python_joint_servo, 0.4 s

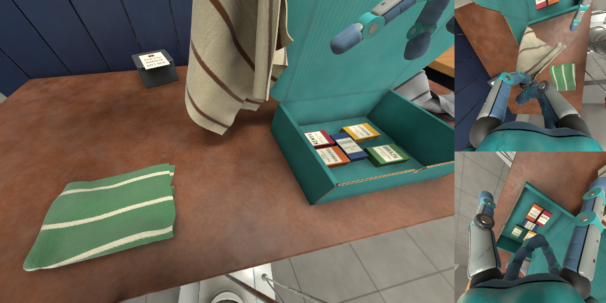R joints 67 56 -55 139 90 -100 96, 296 -191 232, 1 -1 -100, 100 -4 1, 92, tips 0 -75 123, 96 0 109, 0 30 123, 16 0 92. L joints 107 27 -66 97 -82 95 -44, 381 -25 380, 20 -3 -98, -74 -66 -13, 64, tips 0 -19 95, 8 0 120, 0 -97 107, -6 0 119. Torso joints 500. Base. Head 0 52. Camera 151 0 287, 61 0 -79, 0 -100 0
right.servo_j([1.168, 0.984, -0.954, 2.418, 1.577, -1.742, 1.677])
right.gripper.move(0.092)
right.move_thumb(0.000, -0.075, 0.123)
right.move_index(0.096, 0.000, 0.109)
right.move_middle(0.000, 0.030, 0.123)
right.move_ring(0.016, 0.000, 0.092)
left.servo_j([1.875, 0.468, -1.150, 1.694, -1.426, 1.665, -0.774])
left.gripper.move(0.064)
left.move_thumb(0.000, -0.019, 0.095)
left.move_index(0.008, 0.000, 0.120)
left.move_middle(0.000, -0.097, 0.107)
left.move_ring(-0.006, 0.000, 0.119)
torso.move(0.500)
base.move(0.000, 0.000, 0.000)
head.move(0.001, 0.908)

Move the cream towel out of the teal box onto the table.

right.servo_j([1.168, 0.983, -0.955, 2.414, 1.576, -1.742, 1.674])
right.move_thumb(0.000, -0.076, 0.122)
right.move_index(0.097, 0.000, 0.108)
right.move_middle(0.000, 0.029, 0.124)
left.servo_j([1.874, 0.468, -1.150, 1.692, -1.427, 1.665, -0.778])
left.gripper.move(0.065)
left.move_thumb(0.000, -0.019, 0.096)
left.move_index(0.001, 0.000, 0.117)
left.move_middle(0.000, -0.098, 0.107)
left.move_ring(0.002, 0.000, 0.115)
base.move(0.001, 0.000, 0.006)
